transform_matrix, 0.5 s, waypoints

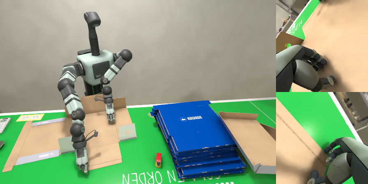R 685 -385 1, -8 4 -100, 92 -37 -9, 30, tips 13 11 91, 13 71 92, 5 37 62, -8 34 56. L 444 -125 13, 0 -2 -100, -94 33 -1, 29, tips 13 -19 103, 17 -60 105, 4 -60 104, -10 -64 102. Base. Camera 1260 -464 766, -69 50 -53, 59 81 -1
right matrix: 0.374 0.924 -0.077 0.685 0.928 -0.372 0.038 -0.385 0.006 -0.086 -0.996 0.001; gripper: 0.030; thumb: 0.013 0.011 0.091; index: 0.013 0.071 0.092; middle: 0.005 0.037 0.062; ring: -0.008 0.034 0.056
left matrix: -0.333 -0.943 0.003 0.444 -0.943 0.333 -0.019 -0.125 0.017 -0.009 -1.000 0.013; gripper: 0.029; thumb: 0.013 -0.019 0.103; index: 0.017 -0.060 0.105; middle: 0.004 -0.060 0.104; ring: -0.010 -0.064 0.102
base: 0.000 0.000 0.000

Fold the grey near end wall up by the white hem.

right matrix: 0.372 0.919 -0.129 0.681 0.928 -0.368 0.056 -0.384 0.004 -0.140 -0.990 0.019; gripper: 0.016; index: 0.014 0.060 0.090; middle: 0.005 0.037 0.063
left matrix: -0.335 -0.942 -0.004 0.442 -0.942 0.335 -0.010 -0.123 0.011 0.001 -1.000 0.005; gripper: 0.033; thumb: 0.013 -0.016 0.104; index: 0.017 -0.062 0.105; middle: 0.004 -0.063 0.105
